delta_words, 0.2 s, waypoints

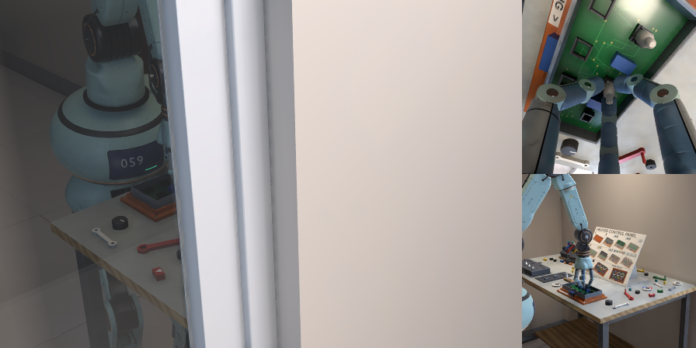R -209 858 1749, 3 100 1, 65 -1 -76, 13, tips 0 -15 146, 13 7 146, -12 7 147. Base. Camera 905, -2 44 90, 100 4 0

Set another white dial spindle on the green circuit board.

R right 0 open 10t500496500i504502500m495503500
